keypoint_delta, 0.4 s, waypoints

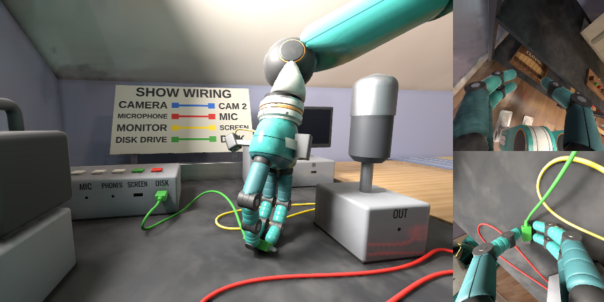R 43 137 251, -20 95 -24, 54 31 78, 17, tips 0 -20 146, 12 15 147, -12 14 147. L -272 390 -39, -7 72 70, 73 -44 52, 40, tips 0 29 145, 12 -28 146, -12 -28 146. Base. Camera 937, 0 12 99, 100 0 0

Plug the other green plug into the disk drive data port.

R475498466540522555537501550t500506498i500497499m500498499 L500500501497502497503498501t500500499i500501500m500500500 B500500500
